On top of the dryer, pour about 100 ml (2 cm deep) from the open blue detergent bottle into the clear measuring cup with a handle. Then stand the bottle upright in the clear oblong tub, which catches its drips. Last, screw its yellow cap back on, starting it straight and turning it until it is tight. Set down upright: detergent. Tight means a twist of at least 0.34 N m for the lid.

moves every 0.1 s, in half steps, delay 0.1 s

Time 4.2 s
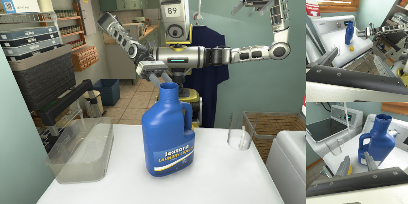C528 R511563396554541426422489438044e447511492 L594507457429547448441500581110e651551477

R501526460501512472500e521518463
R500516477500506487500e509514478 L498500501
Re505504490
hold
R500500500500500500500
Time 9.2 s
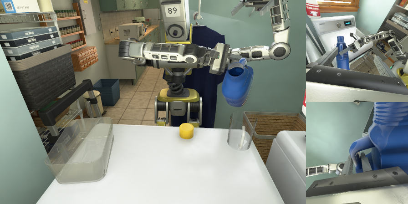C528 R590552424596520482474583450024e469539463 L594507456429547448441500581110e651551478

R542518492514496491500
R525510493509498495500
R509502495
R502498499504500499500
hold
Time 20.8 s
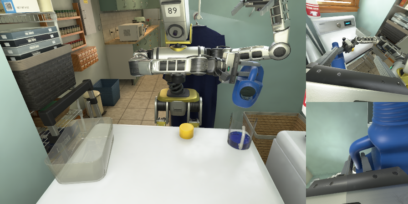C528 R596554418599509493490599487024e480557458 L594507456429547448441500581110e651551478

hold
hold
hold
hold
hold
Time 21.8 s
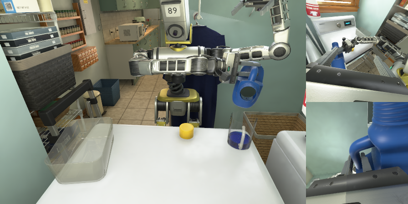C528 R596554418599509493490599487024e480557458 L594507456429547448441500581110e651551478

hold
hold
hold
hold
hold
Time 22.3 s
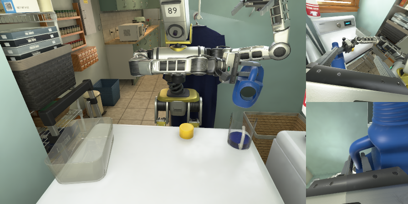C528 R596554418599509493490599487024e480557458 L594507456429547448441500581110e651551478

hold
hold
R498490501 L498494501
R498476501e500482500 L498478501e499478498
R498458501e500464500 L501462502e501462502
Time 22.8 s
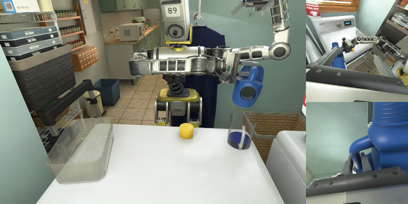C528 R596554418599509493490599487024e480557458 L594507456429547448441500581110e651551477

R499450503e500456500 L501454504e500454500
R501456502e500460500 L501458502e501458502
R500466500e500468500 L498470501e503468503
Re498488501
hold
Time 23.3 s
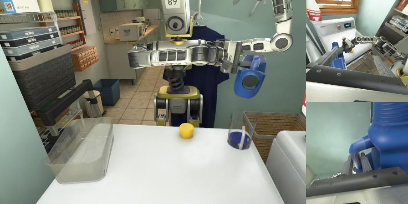C528 R596544417599509493490599487024e480547458 L594497456429547448441500581110e651541477

hold
hold
hold
R501500504500500500500
R502506506496500501500 L500498500
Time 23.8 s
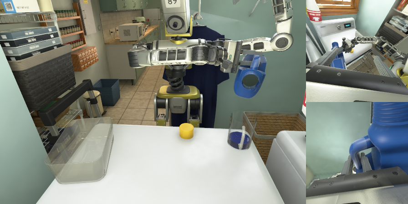C528 R596544418599509493490599487024e480547458 L594497456429547448441500581110e651540477

R503516508489500506500
R502524512484500508500
R505524515478500510500
R506518519473500514500
R508506523469500515500
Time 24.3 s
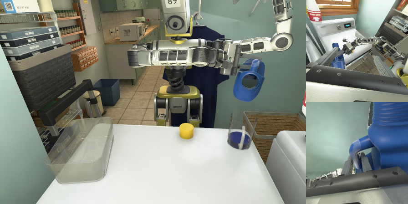C528 R597549420599515491483595473024e479546458 L594497456429547448441500581110e651540477

R503498520469502515500
R474488498473512514500
R441482476479522513500
R420480464481528513500
R417478463482530515500
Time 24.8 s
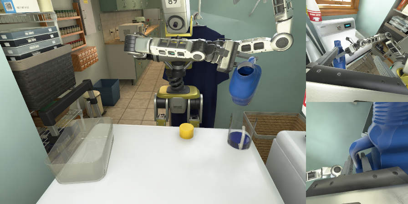C528 R593549420594525477467581452024e475530462 L594497456429547448441500581110e651540477

R419478462482530515500
R419478462482530515500
R415480462484532516500
R412478460485532518500
R413478462485532518500
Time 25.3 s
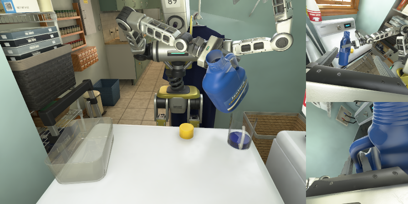C528 R571545411580531448443566452024e471505478 L594497456429547448441500581110e651540477

R412480460485532518500
R412482460488532519500
R413484462489532518500
R426484468491528516500
R440486474494522513500e538484529
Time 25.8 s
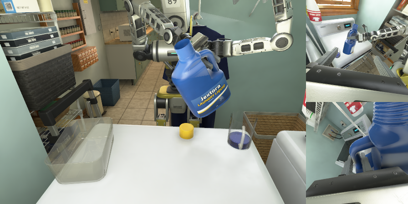C528 R548542401555536425421550465024e480490495 L594497456429547448441500581110e651540477

R448488478496520512500e515492514
R448492478496518512500e494496502
R446492478496518512500e484500497
R447492480496518512500e484502495
R447492482496518512500e484502495
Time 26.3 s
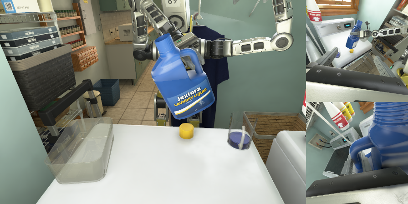C528 R532540394536537415411540479024e482488499 L594497456429547448441500581110e651540477

R434494474496524514500e482504489
R415494468498530518500e478508484
R404498465499534522500e476512479
R401496464498534520500e474516475
R401498464500534517500e473520469
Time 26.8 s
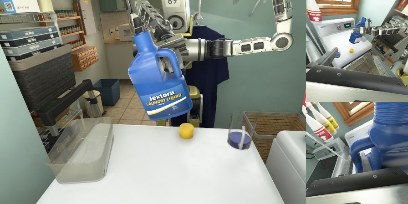C528 R513540386509539408404527502024e477490496 L594497456429547448441500581110e651540477

R401500464500534519500e466526463
R401502464502534518500e459536455
R399504465503536516500e458544451
R397506465503536514500e460550450
R397506465503536514500e466556450
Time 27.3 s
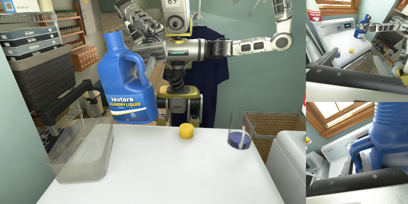C528 R486541377473540412407512534024e467498485 L594497456429547448441500581110e651540477

R397508465505536513500e472562448
R398510467506536511500e480568448
R400510467503536509500e489574449
R402508468503536509500e500578451
R414508472504532507500e514574455
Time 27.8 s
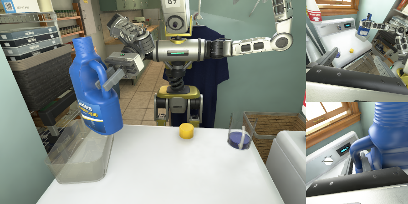C528 R458545367443540428423503563024e460516472 L594497456429547448441500581110e651540477

R432506479504526505500e528558465
R453502486501518504500e530538477
R474496492499510504500e526524485
R490494497501504504500e516512492
R498494501501502504500e509504497
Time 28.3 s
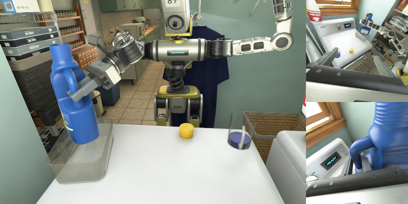C528 R441548362428540443438501578024e465530463 L594497456429547448441500581110e651540477

Re504498501
hold
R503492503504500505500
hold
R501498504
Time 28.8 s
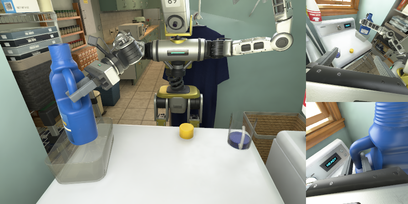C528 R441548361427539444439500579024e466530463 L594497456429547448441500581110e651540478

R501508504501502504500
R499524504501504504500
R501546504503504503500 L501500502
R501562504
R501572504
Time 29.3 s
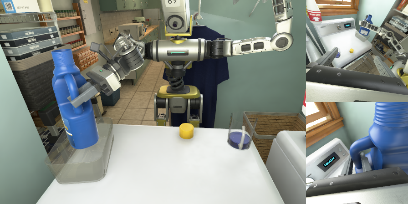C528 R441554361426538445440500580024e465533462 L594497456429547448441500581110e651540478

R501572504
R501562504
R501546504
R501530504
R501518504
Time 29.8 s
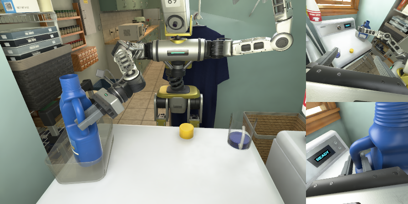C528 R441572361426538445440500580024e463540461 L594497456429547448441500581110e651540478

R501510504
R501504502
hold
hold
R501502502497500499520
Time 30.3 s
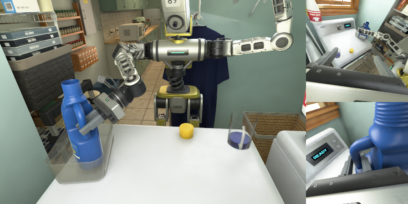C528 R441575361425538445440499580024e464542460 L594497456429547448441500581110e651540478

hold
R501504502499500498500
hold
hold
hold
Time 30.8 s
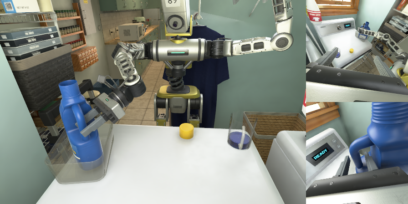C528 R441575362426538445440500580044e463542460 L594497456429547448441500581110e651540478

R500500500
R509496508
R520490516
R541476533
R562466546
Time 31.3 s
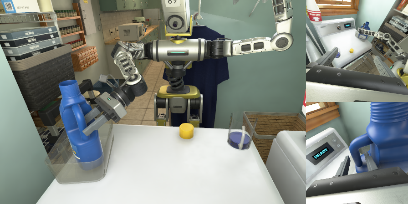C528 R443575363426539445440500580044e462540461 L594497456429547448441500581110e651540478

R566462545497490503500
R556468534492474509500
R539478521487458513500
R529486511484446514500e420486538
R529488509483440512500e411500543
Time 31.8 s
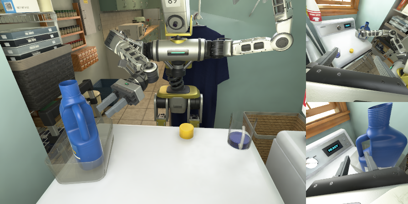C528 R457566372435531431427500569044e454528467 L594497456429547448441500581110e651540478

R532490512482438510500e408516546
R536490517484438508500e410522552
R538494523483436506500e419526553
R539494527484436501500
R541498533485436501500
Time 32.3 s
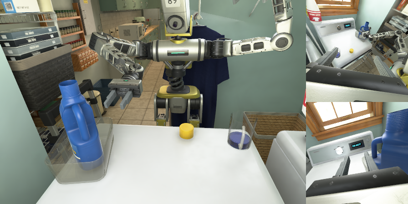C528 R466564377481514403402500520044e431531480 L594497457429547448441500581110e651540477

R545500538489434499500
R547504543491434499500
R540508543493444498500
R533512535496456499500
R531510529497464499500
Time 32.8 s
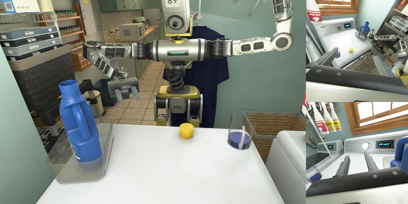C528 R478564387536504407407501464044e416544494 L594497457429547448441500581110e651540477

R531510529497466499500
R530514532499468498500
R527520531500470500500
R531518528498472501500
R533516529498472501500e516570503
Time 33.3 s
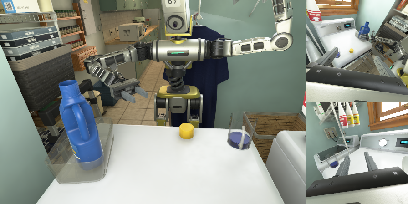C528 R486567395563503422422501437044e413566499 L594497457429547448441500581110e651540477

R544524536503468503500
R568548544511458513500
R585572545517454526500
R585582532524460538500
R574582517527472548500
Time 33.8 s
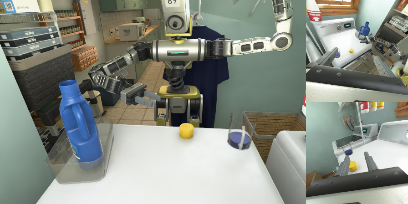C528 R501578405584514448447500415044e418577495 L594497457429547448441500581110e651540477

R561580506524480551500
R548570498519488544500
R532550495513494532500
R518526496506498519500
R508510499
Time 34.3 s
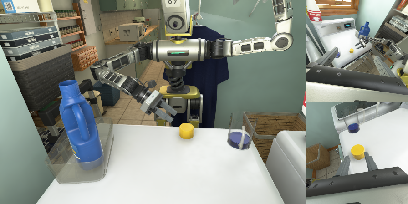C528 R516597407578554469463500407044e427566480 L594497456429547448441500581110e651540477

hold
hold
hold
hold
R500500500
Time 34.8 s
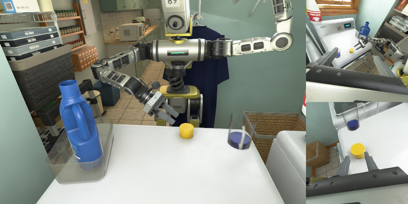C528 R517599407576557469463500407044e429565478 L594497457429547448441500581110e651540477

hold
R499502498
hold
R502500499
hold
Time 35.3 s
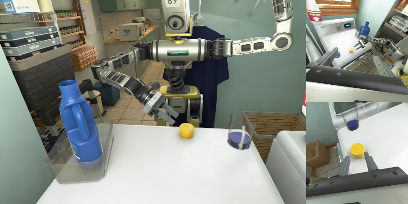C528 R517599406576557469463500407044e429565478 L594497457429547448441500581110e651540477

R500500500500500500540
R500500500500500500540
R500500500500500500533
hold
R504502499
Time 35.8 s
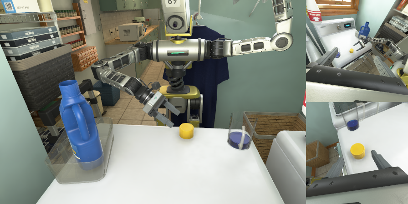C528 R517599406576557469463500407084e429565478 L594497457429547448441500581110e651540477

R509508497
R520518491
R535530486
R545538483
R547538482502500499500
